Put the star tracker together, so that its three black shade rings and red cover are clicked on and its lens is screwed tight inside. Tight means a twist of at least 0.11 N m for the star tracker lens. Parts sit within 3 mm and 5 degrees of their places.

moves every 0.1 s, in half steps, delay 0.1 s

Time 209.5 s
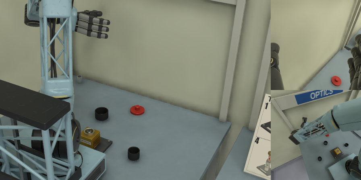C533 R465676664596517522523498403153t500408676i530590678m500590678r470590678e440601560

hold
B496500500
B487500500
B475500500
B462500500
B451500500
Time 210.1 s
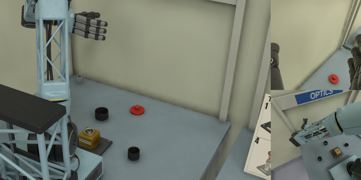C533 R461676658596517522523498403153t500408676i530590678m500590678r470590678e438601555

B442500499
B436500499
B433500500
B433500500
B435500500
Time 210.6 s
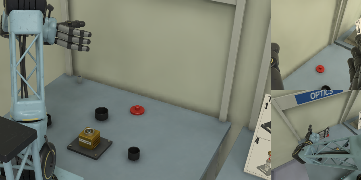C533 R447676630596517522523498403153t500408676i530590678m500590678r470590678e424601529

B441500500
B449500500
B459500500
B471500500
B484500500
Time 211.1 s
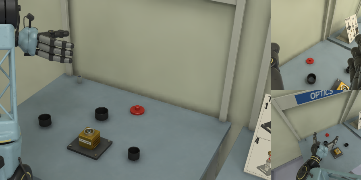C533 R435676606596517522523498403153t500408676i530590678m500590678r470590678e411601504

hold
hold
hold
hold
R500498500
R500490500e500490500
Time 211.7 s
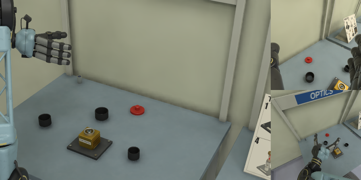C533 R434676604596517522523498403153t500408676i530590678m500590678r470590678e409601501

R500476500e500476500
R501460499e500462497
R501448499e500456494
R500446500e500454494
R500454500e499456499
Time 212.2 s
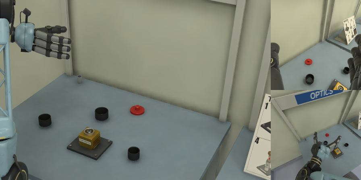C533 R434668604596517522523498403153t500408676i530590678m500590678r470590678e409595500

R500458500e500456500
R500456500e500456500
R501454499e500456500
R500458500e500456500
R500462500e501458504
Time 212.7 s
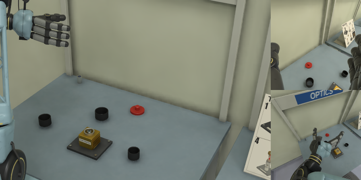C533 R434656604596517522523498403153t500408676i530590678m500590678r470590678e409583500

R500474500e500462508
Re501480507
hold
hold
hold
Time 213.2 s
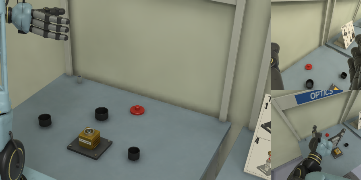C533 R434651605596517522523498403153t500408676i530590678m500590678r470590678e409576501

hold
Ri500501500r500501500
Ri500508497r500508497
Ri500517491r500517491
Ri500528483r500528483
Ri500523485r500523485
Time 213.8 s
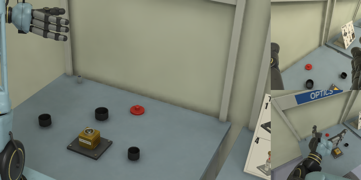C533 R434651605596517522523498403153t500408676i530602673m500590678r470602673e409577501

Ri500516489r500516489
Ri500508493r500508493
hold
Ri500502498r500502498
R500506506t500503500m500498500
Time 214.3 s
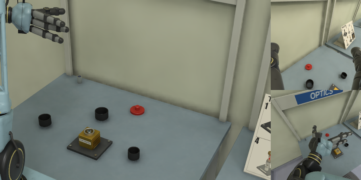C533 R434651605596517522523498403153t500407676i530621660m500590678r470621660e409577501

R500524523t500506500m500494500
R500544542503500503500t500509500m500491500
R501560559510502510500t500510500m500490500
R499564561517502520500t500510499m500490499
R500558554523504525500t500508499m500490499
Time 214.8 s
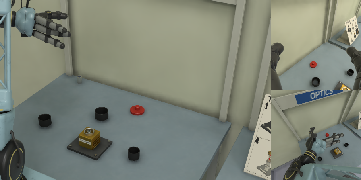C533 R434661614595520522521504402137t500418676i530622659m500579679r470622659e410580511

R500548545524504527500t500507500m500490500
R500542542524506529500t500506500m500490500
R500542542524506529500t500507500m500490500
R502542541524508529500t500507500m500489500
R500542540523508528500t500508499m500489500
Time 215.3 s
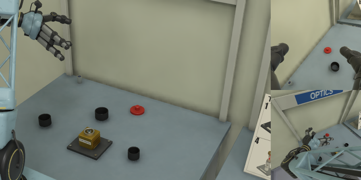C533 R434674626590538522511529405110t500429676i530622659m500563678r470622659e413585520

R500540540521510530500t500508499m500489500
R502542541521512530500t500509500m500489500
R503542542521512530500t500509500m500489500
R500542542521512530500t500509500m500488500e526518525
R500542540521514530500t500509500m500488500
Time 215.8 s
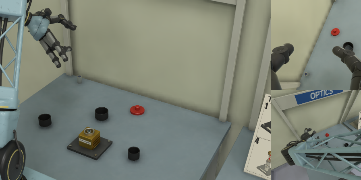C533 R434685636580555522491548413082t500441676i530622659m500546678r470622659e417590527

R502542541520516528500t500509500m500488500
R502542541519516530500t500509500m500495500
R502542541519516530500t500510500m500495500
R503542540517518528500t500511500
R502542541517518528500t500512500
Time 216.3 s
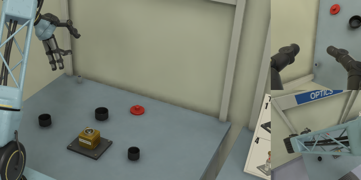C533 R434696647568570522465557426057t500454676i530622659m500533678r470622659e423595534

R502542541514520528500t500504500m500498500
R503542540514520528500t500508498i500501499m500485496r500501499
R503542542514522528500t500502500i500503498m500500501r500503498
R500544542514522528500t500505500m500503501
R502544541512522528500
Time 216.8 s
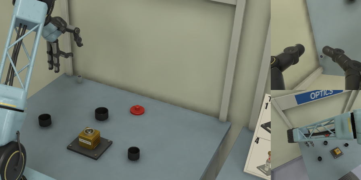C533 R434708658554582519438554443040t500463675i530623659m500526677r470623659e428603542

R503544540512524528500m500503500
R502544541510524527500
R500542542510524527500e533546532
R503542542509524528500
R506544542507526527500
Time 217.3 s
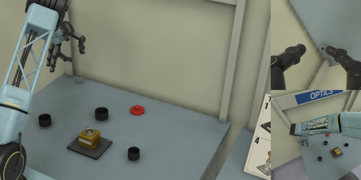C533 R434719669537591517416541464042t500466676i530625657m500531678r470625657e435614551

R502544541504526527500
R500546540504526527500
R505546541504528527500
R505544541503528525500
R502546541502528527500
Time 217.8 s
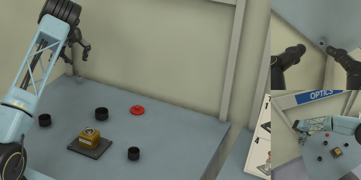C533 R434731679518597514403520488042t500466676i530625657m500531678r470625657e442628560

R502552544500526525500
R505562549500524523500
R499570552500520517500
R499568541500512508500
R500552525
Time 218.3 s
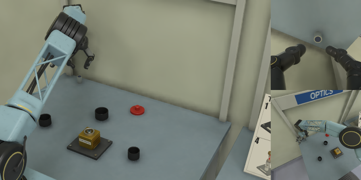C533 R434746691502599511400501510042t500466676i530625657m500531678r470625657e444649570

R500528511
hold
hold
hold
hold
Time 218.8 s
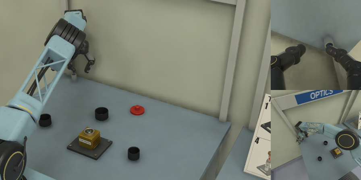C533 R434752694502599511401501510042t500466676i530625657m500531678r470625657e442656573

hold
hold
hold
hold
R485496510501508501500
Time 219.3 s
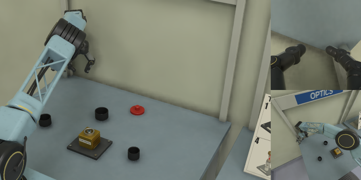C533 R434752694502599511401501510042t500466676i530625657m500531678r470625657e442656573

R469492520503516503500
R462490524504524501500
R465490522506530500500
R469490520507532501500
R466492523506532503500
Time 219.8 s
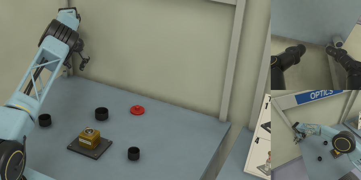C533 R427750698504599514404499529042t500466676i530625657m500531678r470625657e436657576

R468490527504534504500
R468492530503536503500
R472492531499538504500
R475496531497538506500
R480508528494532506500
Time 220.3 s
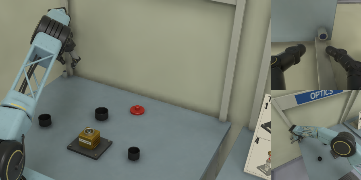C533 R417749703506597524416492553042t500466676i530625657m500531678r470624657e430654576

R486520523492524506500
R494520514487516504500r500501499
R509512511
R509508511
Rr500499501
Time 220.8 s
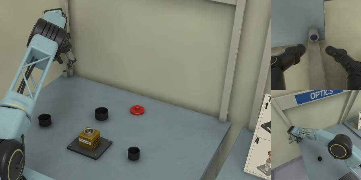C533 R414751706505597524420490560042t500466676i530625657m500531678r470626655e425657578

R510504510r500499502
R511486508
R510472507492514500500
R504478499r500501499e492516506
R501496487r500505496
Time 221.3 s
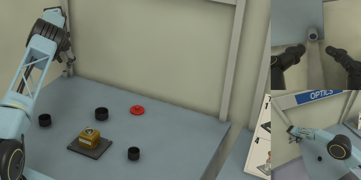C533 R413748706506597523421491560042t500466676i530625657m500531678r470622660e425657578

R500520489r500506495
R499532493r500502498
R500526497r500498501
Rr500499501
Rr500501500
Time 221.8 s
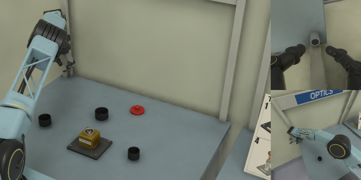C533 R413753704506598521424491564042t500466676i530625657m500531678r470625657e425658578

hold
R500498500r500501499
R500482500r500499501
R500468500
R500474500500500500500
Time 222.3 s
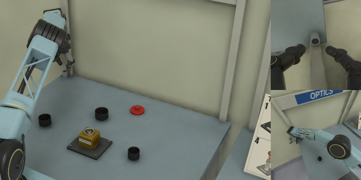C533 R413751704506598520424492564042t500466676i530625657m500531678r470624657e425658578

R501494499r500501499
R500518500
R500528500r500501499
R501522499
Rr500499500
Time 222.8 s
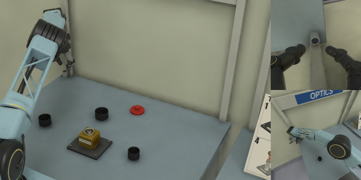C533 R413752704506598520424492564042t500466676i530625657m500531678r470625656e425658578

hold
hold
R499512501500492497500
R500526500499484496500r500502499
R500534500500478494500r500500501
